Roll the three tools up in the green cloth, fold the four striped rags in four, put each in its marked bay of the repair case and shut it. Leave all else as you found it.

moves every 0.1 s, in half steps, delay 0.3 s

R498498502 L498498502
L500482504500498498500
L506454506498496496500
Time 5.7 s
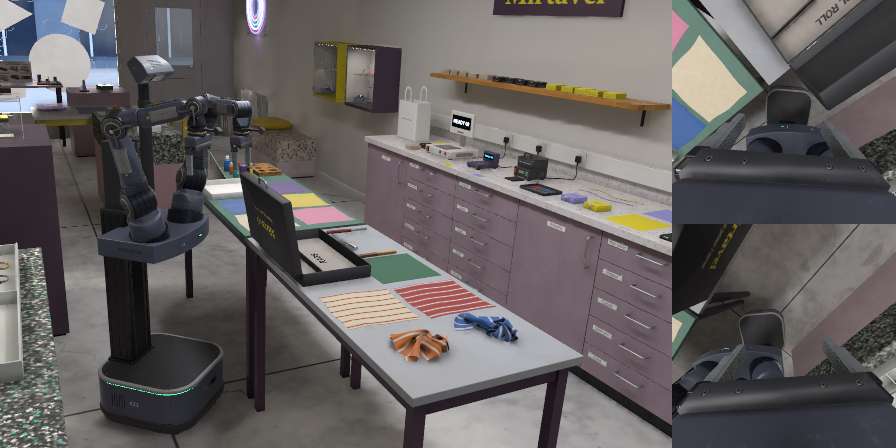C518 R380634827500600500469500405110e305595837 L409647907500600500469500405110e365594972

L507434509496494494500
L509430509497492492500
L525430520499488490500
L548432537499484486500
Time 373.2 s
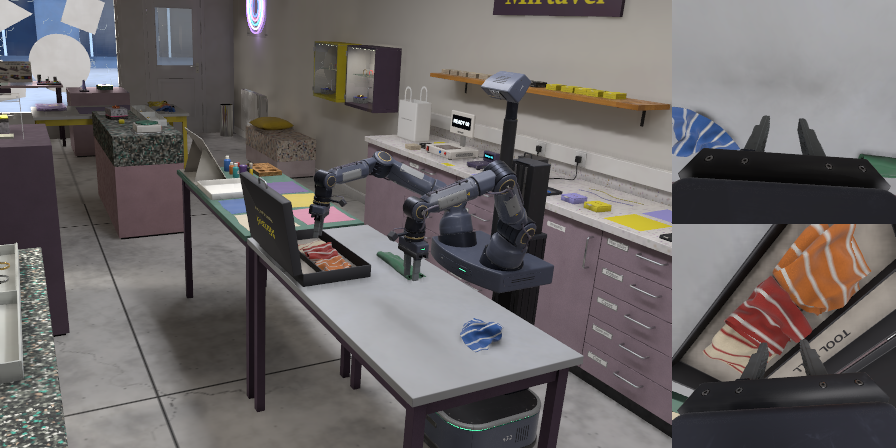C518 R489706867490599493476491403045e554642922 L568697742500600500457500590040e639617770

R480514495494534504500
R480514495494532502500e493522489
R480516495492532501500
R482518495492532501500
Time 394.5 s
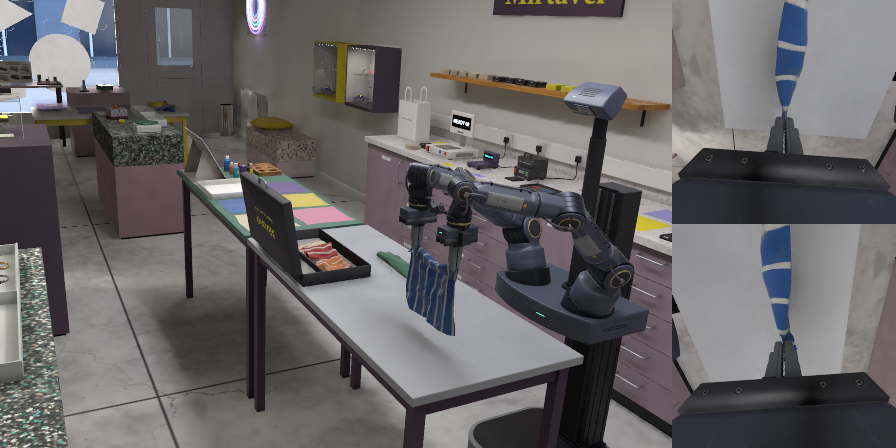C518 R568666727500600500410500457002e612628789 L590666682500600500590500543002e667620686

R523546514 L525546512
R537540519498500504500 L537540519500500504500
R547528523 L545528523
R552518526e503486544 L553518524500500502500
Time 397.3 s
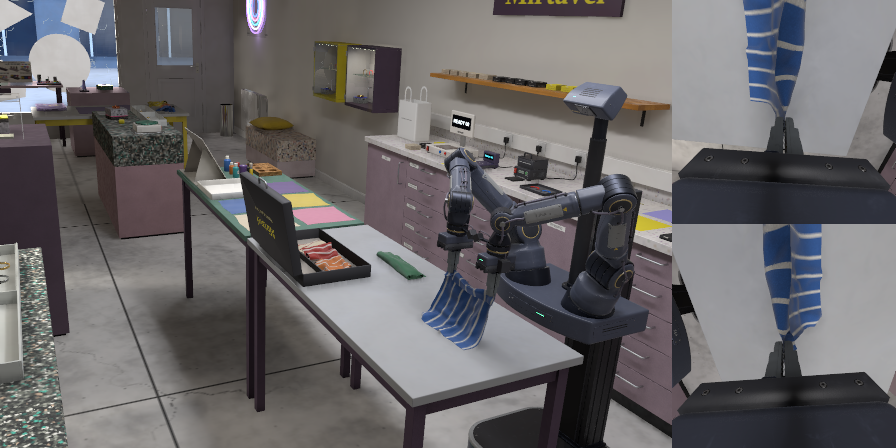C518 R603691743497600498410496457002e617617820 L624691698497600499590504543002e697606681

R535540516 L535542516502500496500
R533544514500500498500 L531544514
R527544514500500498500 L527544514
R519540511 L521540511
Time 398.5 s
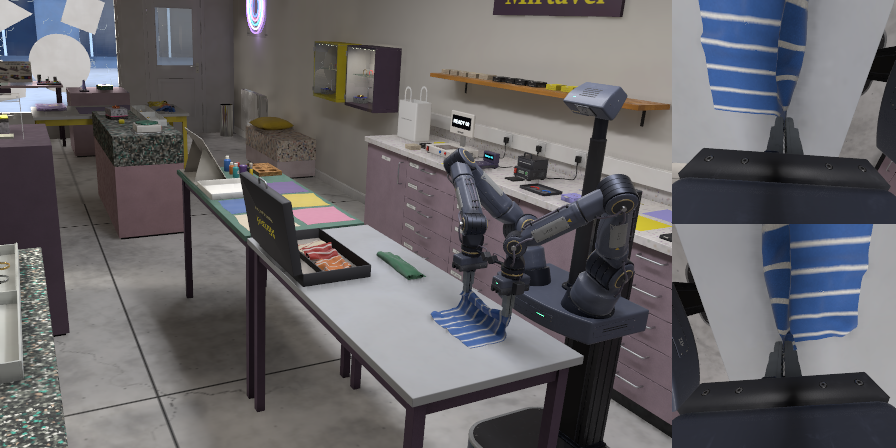C518 R618711750500600500410500457002e616617821 L639711705500600500590500543002e697606680

hold
L500500500
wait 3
R488502495498500506500 L490500495498500506500
R475506488493500514500e496504498 L477504488493500514500
R465508482491500521500 L463508483491500521500
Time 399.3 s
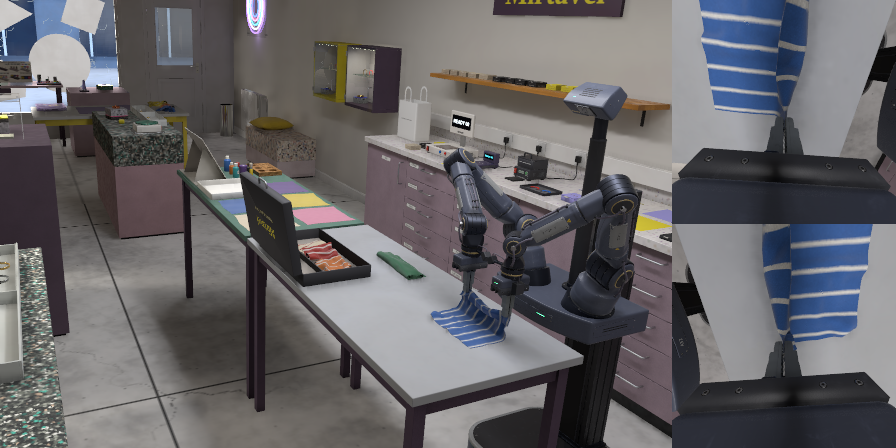C518 R617711750500600500410500457002e616617821 L639711705500600500590500543002e697606680

R459510479488500523500 L457510481488500525500
R455512479488498525500 L455514477488500525500
R455516481488498525500 L455516477488500523500
R457520481488500525500 L455518479488500523500
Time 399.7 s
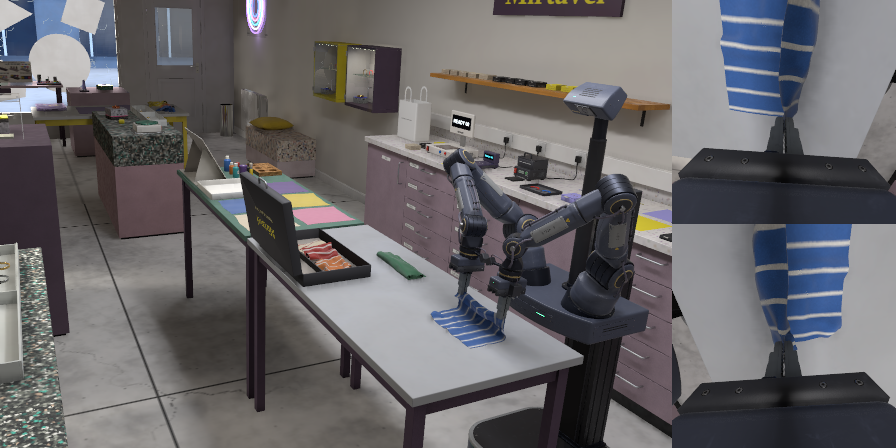C518 R612712747489599495410488458002e616618820 L633712702489599495590512542002e696606681

R459522479488502523500 L457520481488500523500
R459524481489500521500 L461522481488500523500
R463524483491500517500 L465524484491500519500e465512508
R473530488 L473530488495500508500
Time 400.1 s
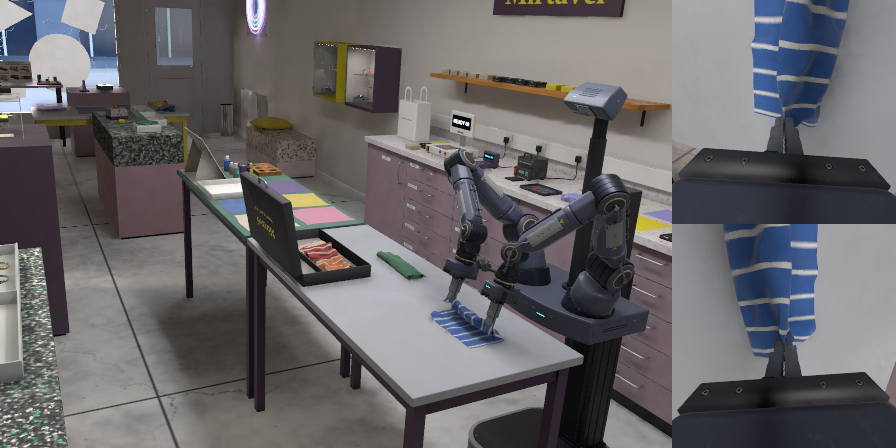C518 R602716743472595487414469459002e616617817 L623716697473595487586530541002e692606683

R481534491502500498500 L481534489502500496500
R490532495509500485500e470538492 L490532493507500484500
R500526500514500475500 L500526498512500475500
R504520502514500469500 L504520504514500471500
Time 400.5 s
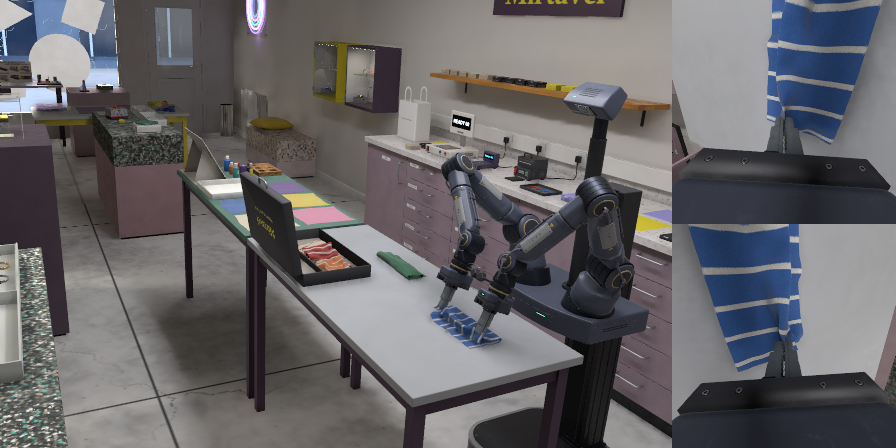C518 R595723740464592483417460461002e613620812 L616723694464592483583540539002e685609684

R506512502514500469500 L506512504514500471500
R506508502512500473500 L504508502514500473500
R504504502510500477500 L504506502512500475500
R504504500509500481500 L504504502509500481500
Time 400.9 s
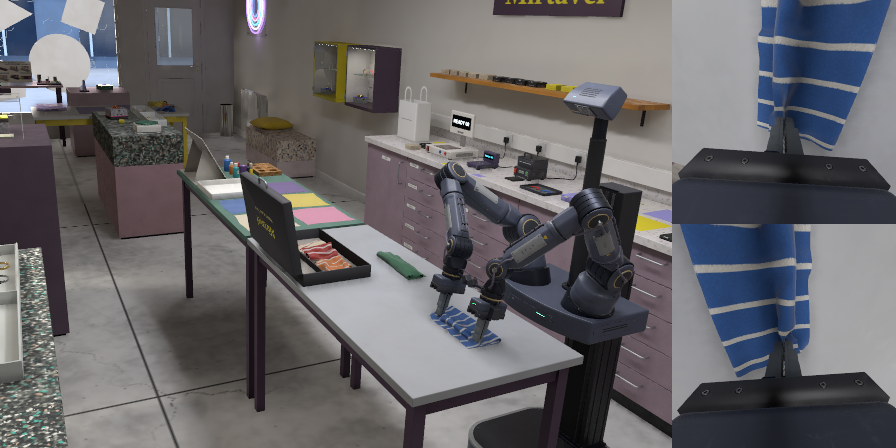C518 R594728739481598491411479458002e608628811 L615728694481598491588521542002e680616678

R502504502507500484500 L504504502507500484500
R502504502505500492500 L502504500505500492500
hold
hold
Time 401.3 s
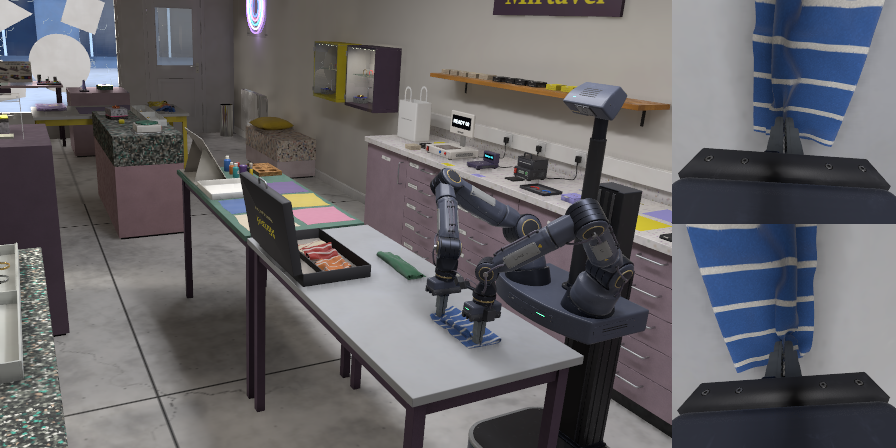C518 R595729739498600499410497458002e604634810 L616729694497600499590503542002e676622674

R502504502500500500536 L502504500500500500536
hold
hold
hold
hold
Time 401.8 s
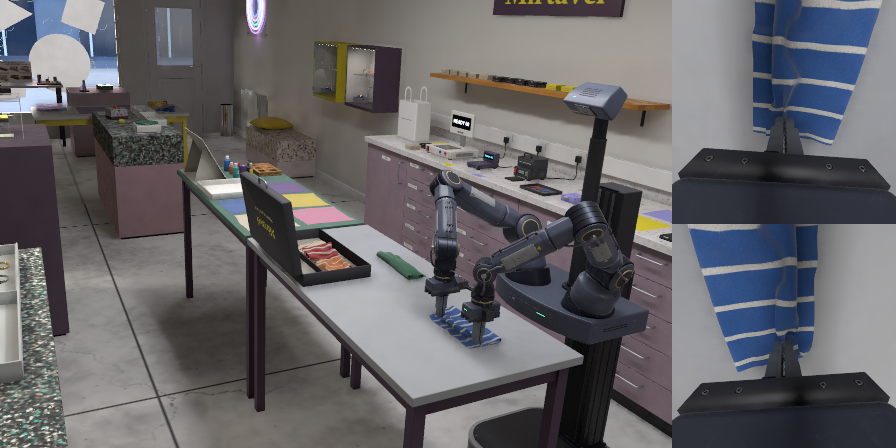C518 R595729739500600499410499457002e603635809 L616729694500600500591500542002e676623673

hold
hold
hold
hold
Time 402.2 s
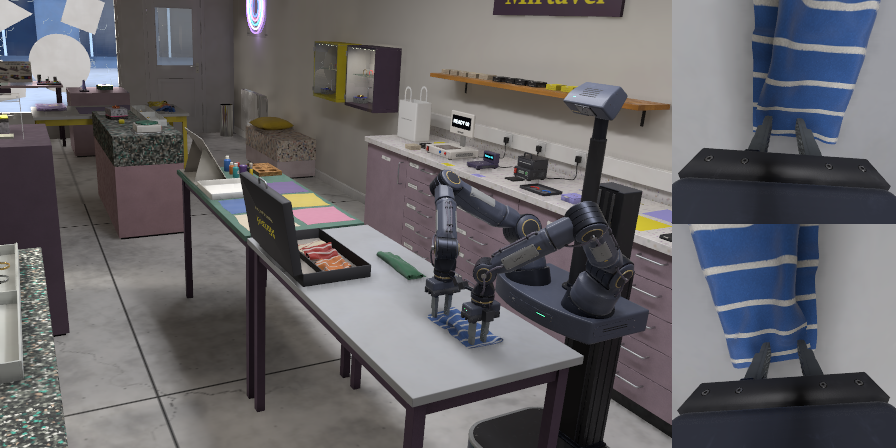C518 R595729739500600500410500457038e603635809 L616729694500600500591500542033e676624673

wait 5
R500488502 L502490500
R502470500500502500500 L504474500
R504452496500510500500 L504460498500496500500
R508442495500520500500 L506450494500494500500
R509446491500528500500 L509448487500490500500
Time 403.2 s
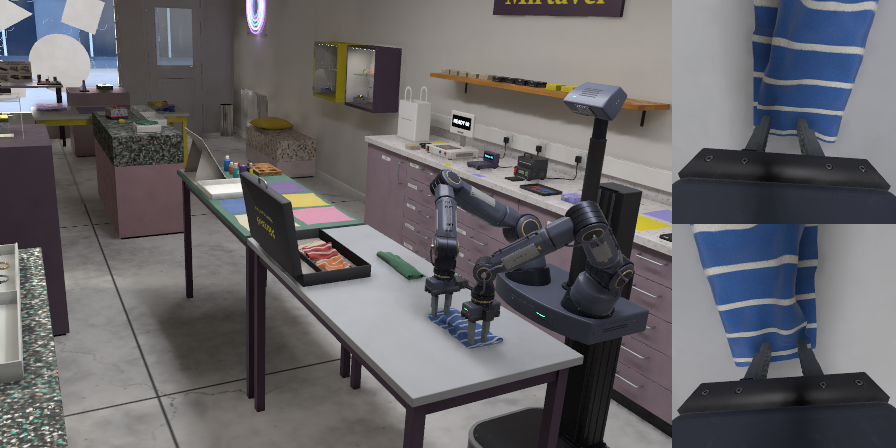C518 R595728740500600500410500457038e604635809 L616728694500600500591500542038e676623673

R509456489500532500500 L513450481500488500500
R509460489500534500500e511484493 L513450479498486500500
R511462491500534500500e511484493 L513452479500484500500
R511460491500534500500e513482493 L514452477500484500500
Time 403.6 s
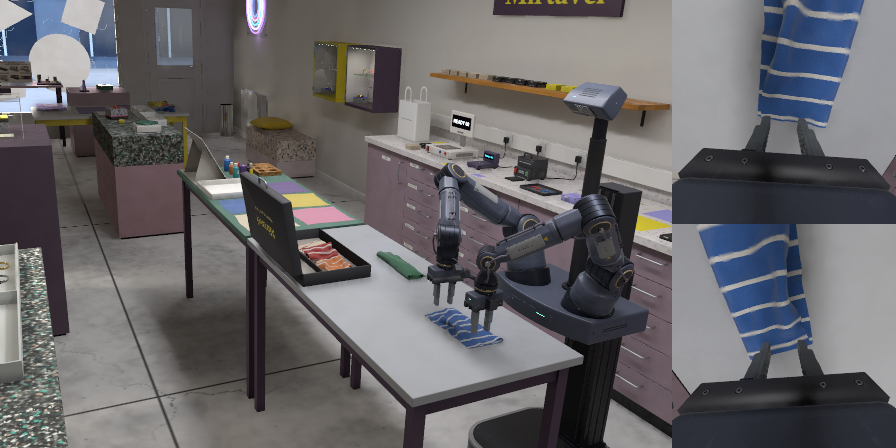C518 R596716738500600500404500472038e607629810 L617718692500600500588500547038e681619674

R511462489500532500500e515482491 L516454477500484500500
R511466489500530500500e513484491 L513456481500486500500
R509470493500526500500e511488493 L511462483500488500500
R506476494500520500500 L509470487500490500500
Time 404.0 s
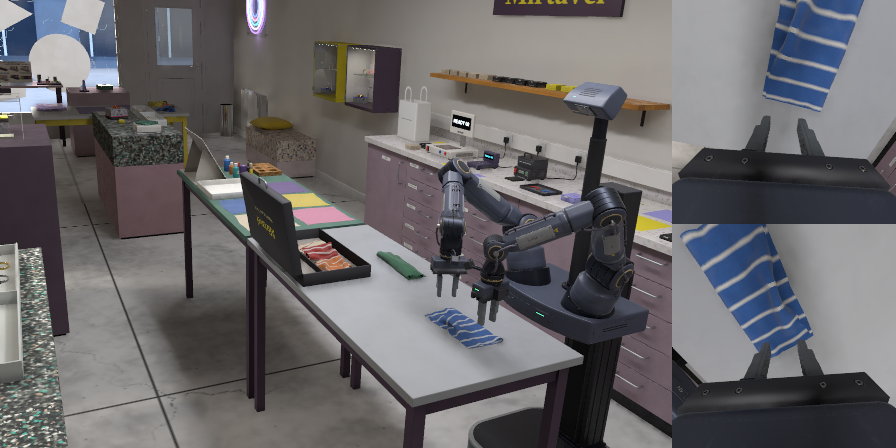C518 R598708735500600500400500497038e610624809 L620708687500600500582500557038e688614675

R504482496500516500500 L509478491500492500500
R504488498 L504486496
hold
R502498502500500500500
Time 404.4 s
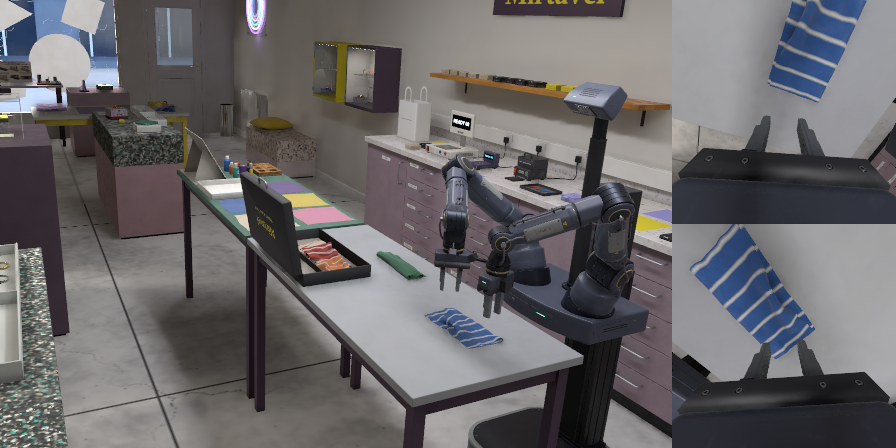C518 R599703734500600500401500513038e613621807 L621701684500600500578500563038e693610676

hold
R502500500500502500512 L504500500498500500540
R504504496500508500500 L508498495498500500540
R509510493500518500500 L513496491500500500540
R513514487500526500500 L519496485500502500540
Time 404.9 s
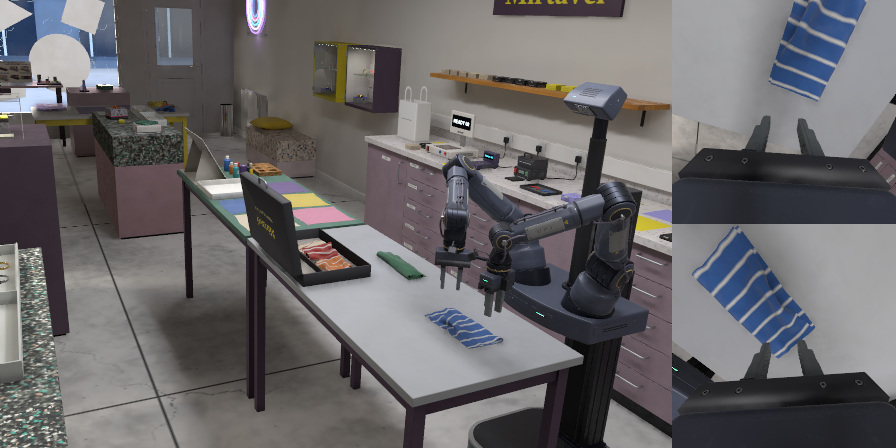C518 R599702733500600500401500517038e613620807 L622699683500600500577500564038e694610676

R515518483500532500500 L525494482500504500540
R515520483500534502500 L528492478500502500527
R515520485500534502500 L526492478500502500500
R515520483500534500500 L525494480
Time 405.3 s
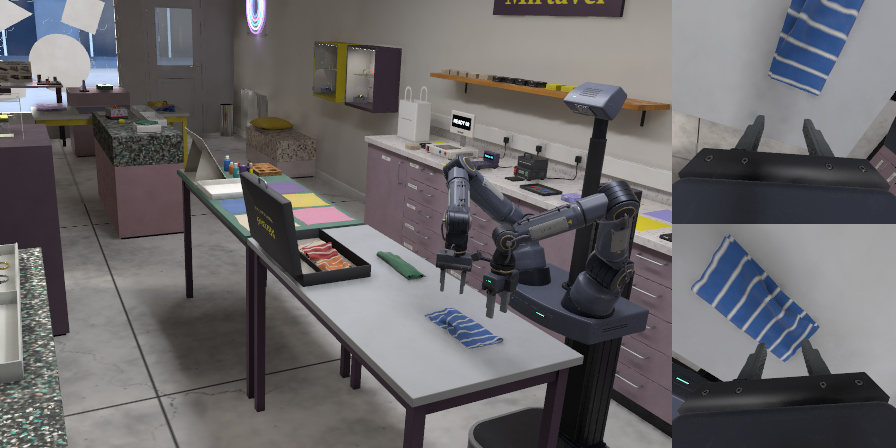C518 R601704731500600500405500531050e613621805 L625699680500600500577500564062e696609676

R515520483500534500500 L525494480500504500500
R515520483500534500500 L525494480
R515520483500532500500 L525492480500502500500
R515518483498534500500e497510478 L525494480500502500500
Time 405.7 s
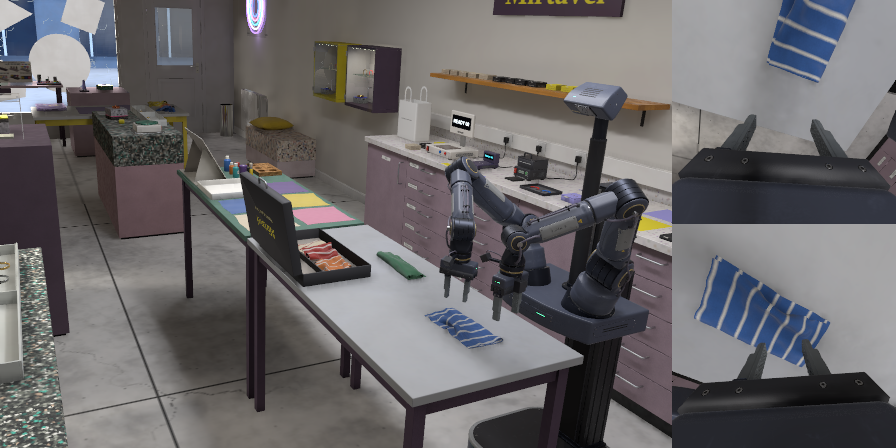C518 R604709727500600500416500554050e614621800 L630698676500600500578500562078e701607676

R515520483498534500500 L527494480500504500500
R515522485500534500500 L527494482
R515528485500534500500 L525492480
R515538485500532500500 L526492478500502500500
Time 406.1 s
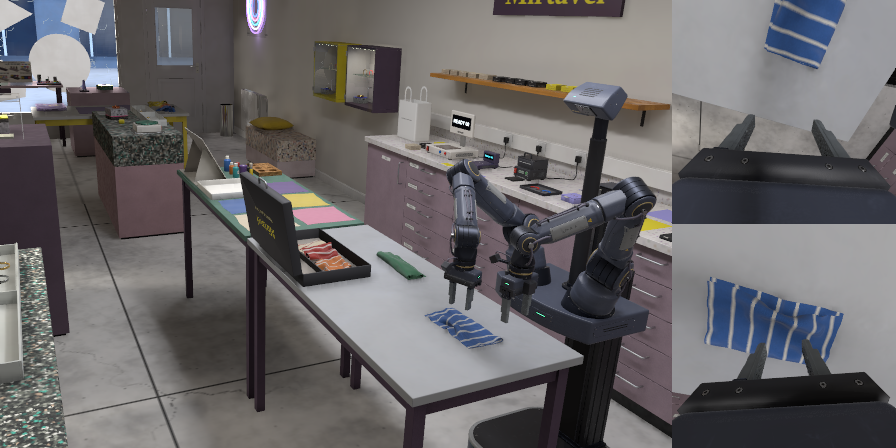C518 R607713723500600500432500573050e615622795 L635697671500600500580500561082e706606676

R513548489500528500500 L523494482500504500500
R507546492500518500500 L521494483
R504542498498510500500 L519494487
R502530500 L515496491
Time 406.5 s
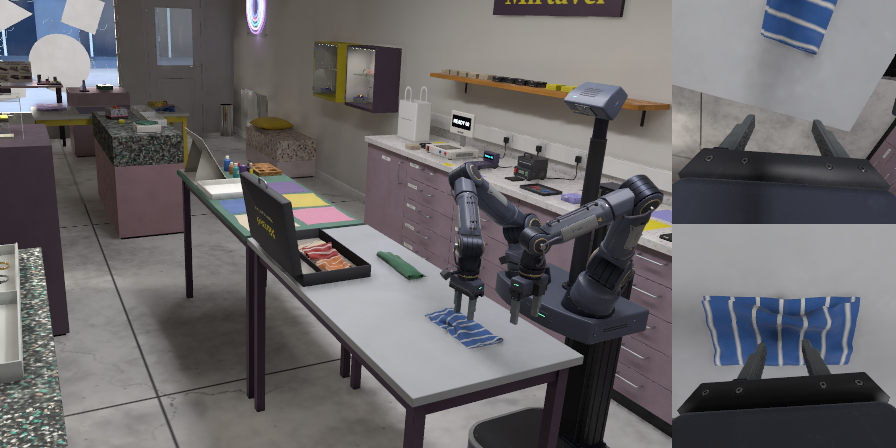C518 R610721720500600500451500587050e615624789 L640695666500600501581500559082e711605677

R502522504 L510496495498502500500
R502510502
hold
R502506502500500500500
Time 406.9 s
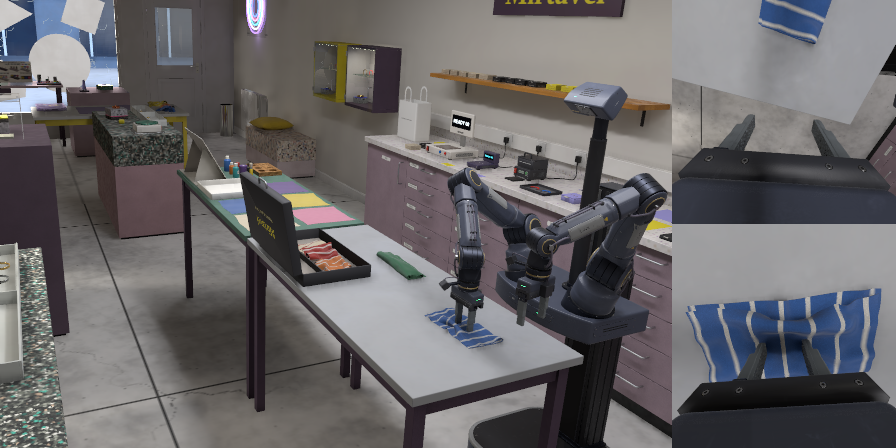C518 R610728719500600500457500590050e614627785 L643695663500600500581500558082e714604677

hold
R502506502500500500494
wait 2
R502506504500500500494
hold
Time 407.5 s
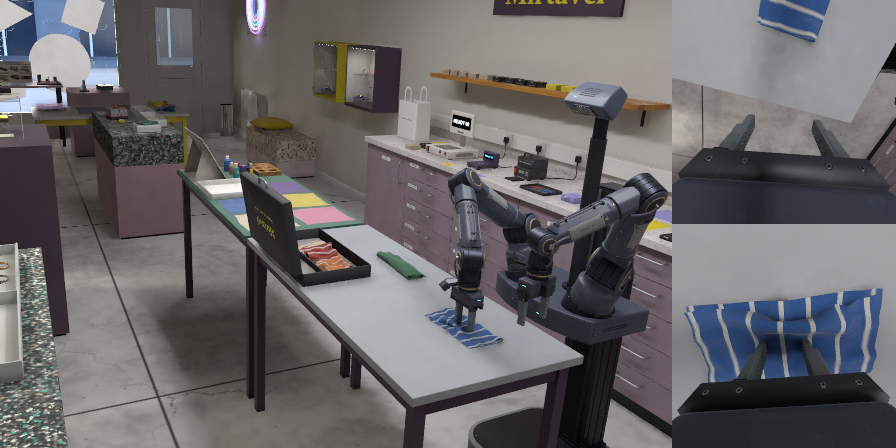C518 R610729719500600500458500591050e614627784 L644695663500600500582500557082e714603678

R502506504500500500494
hold
R502506504500500500494
hold
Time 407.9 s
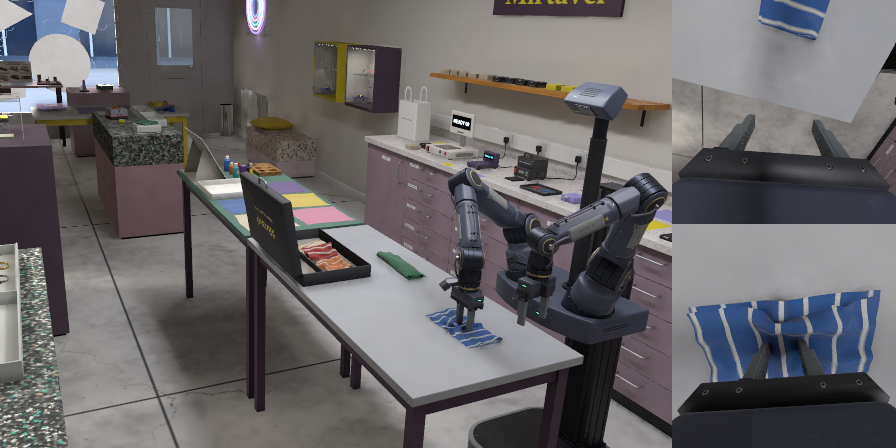C518 R610729718500600500458500591041e615627784 L644695663500600500582500557082e714603678

R502506504500498498494
hold
R502506504500500500494
hold
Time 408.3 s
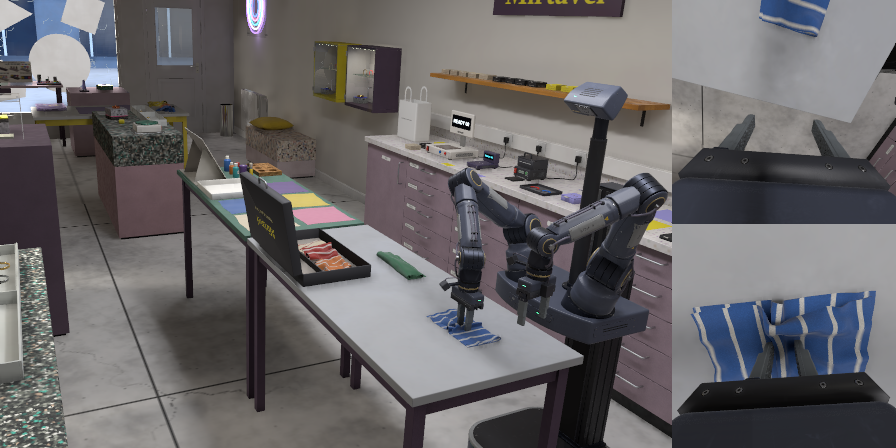C518 R610729719499600500458500591029e615627784 L644695663500600500582500557082e714603678

R502506502500500500494
hold
R502506504500500500496
hold
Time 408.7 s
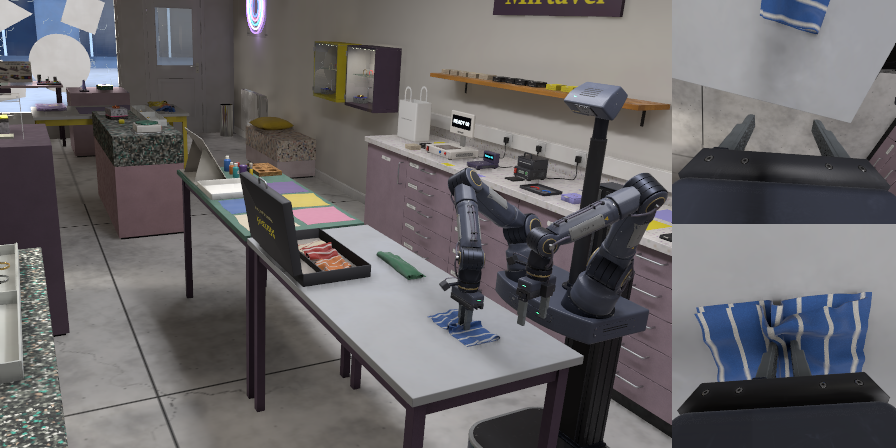C518 R610729719500600500458500591018e615627784 L644695663500600500582500557082e714603678

R500506504500500500497
hold
R500506504502500498497
hold
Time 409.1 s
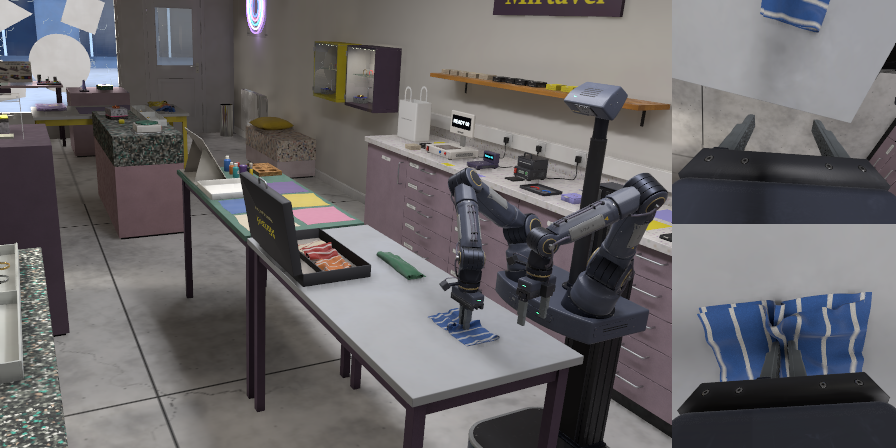C518 R610729718499600499458500591010e615627784 L644695663500600500582500557082e714603678

hold
hold
hold
R502494504500498500497
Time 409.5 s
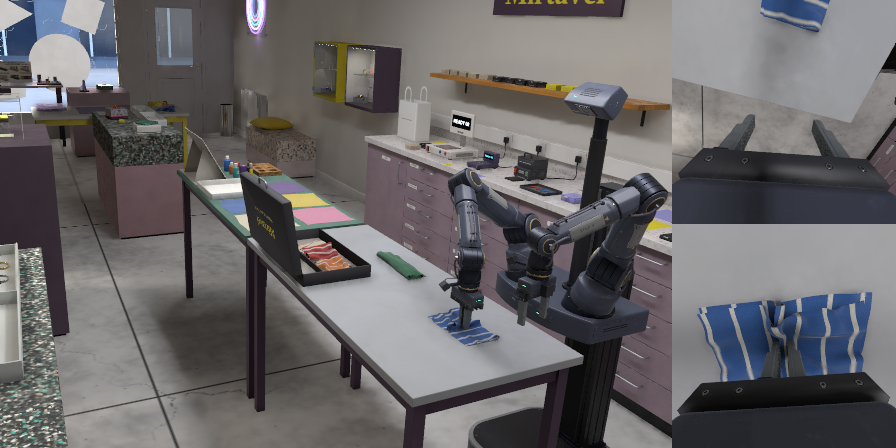C518 R610729718500600500458500591009e614627784 L644695663500600500582500557082e714603678

R502480504
R502464502500500500497e503488514
R502452502500500502497e505484516 L502498502
R500448502
R502448502500500500500
R502448500500500500497
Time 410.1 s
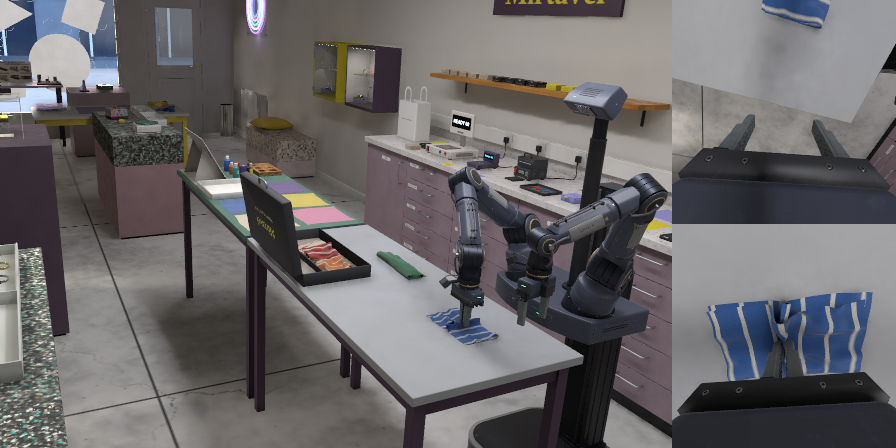C518 R610725719500600500457500590006e615626786 L644695663500600500582500557082e714604678

R500448500
R500450500
R500450502
R498450500
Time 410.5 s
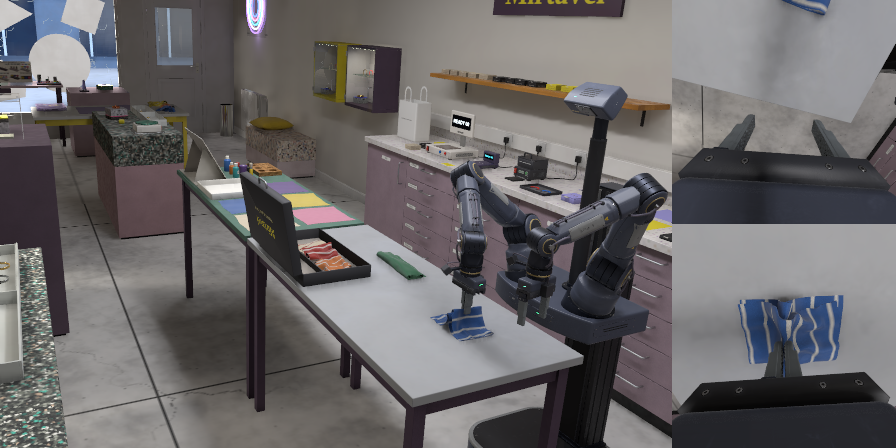C518 R610714719500600500457500590003e617621789 L644695663500600500582500557082e714604678

R494450498
R492452495
R488452495
R486454493
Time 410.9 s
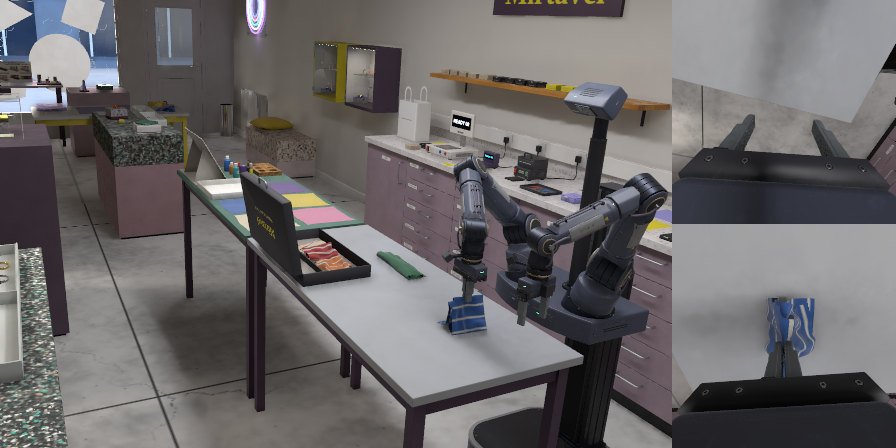C518 R610704718499600500457500590003e620617791 L644695663500600500582500557082e714604678

R483456491
R475460486
R471466484
R467472482
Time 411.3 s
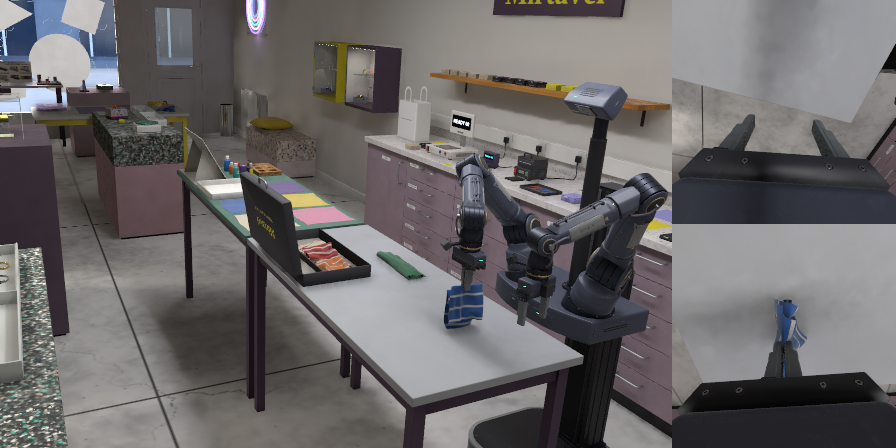C518 R607694717500600500457500590003e622616791 L644695663500600500582500557082e714604678

R465478480e488524475
R461484477
R461488477
R462488475 L502498502
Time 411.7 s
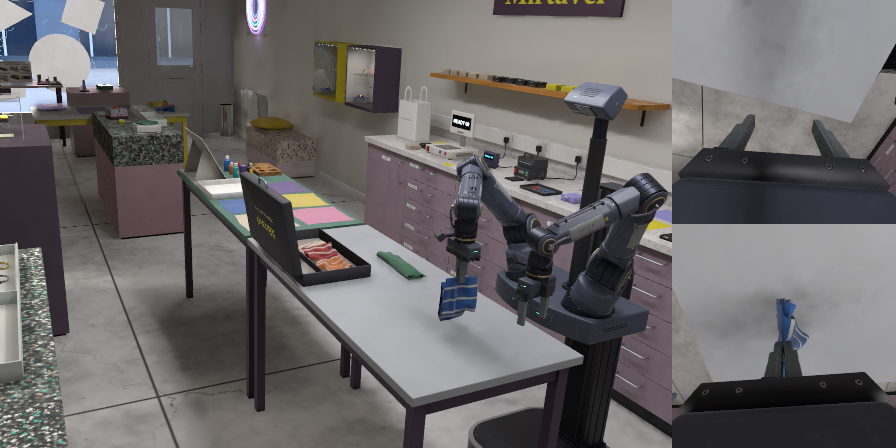C518 R602687714500600500457500590003e621617788 L644695663500600500582500557082e714604678

R460490473
R460492473
R460492475
R465492480
